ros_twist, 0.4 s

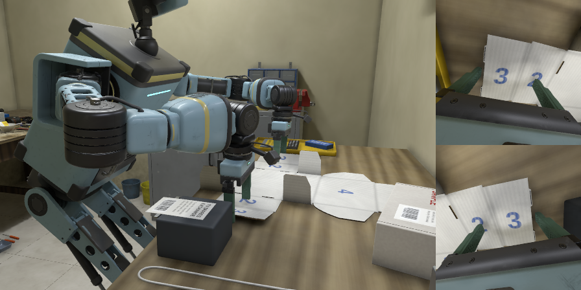R 474 -246 21, 1 7 -100, -12 -99 -7, 110. L 532 204 23, -1 -9 -100, -12 -99 9, 110. Base. Camera 617 -1002 353, -24 94 -24, 97 25 0

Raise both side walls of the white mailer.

right_twist: {linear: {x: 0.010, y: 0.027, z: 0.022}, angular: {x: 0.39, y: -0.03, z: 0.02}}
right_gripper: {position: 0.110}
left_twist: {linear: {x: -0.006, y: -0.023, z: 0.021}, angular: {x: -0.33, y: 0.03, z: 0.02}}
left_gripper: {position: 0.110}
cmd_vel: {linear: {x: 0.000, y: 0.000}, angular: {z: 0.000}}
